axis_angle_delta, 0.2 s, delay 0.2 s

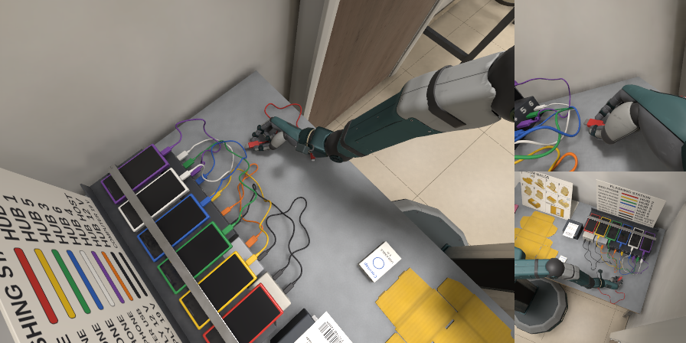R 679 333 25, 33 77 -55, 92 -39 0, 3, tips 15 35 124, 15 61 125, 7 45 63. Base. Camera 418 501 719, 27 -16 -95, -64 -77 -5

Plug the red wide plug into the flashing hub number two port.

position: 0.0 0.0 -1.5; rotation: -0.89 0.31 0.34 5.1; gripper: 0.0; thumb: 0.0 0.5 -0.1; index: 0.1 -0.6 -0.1; middle: 0.0 0.0 0.0
base: 0.0 0.0 0.0
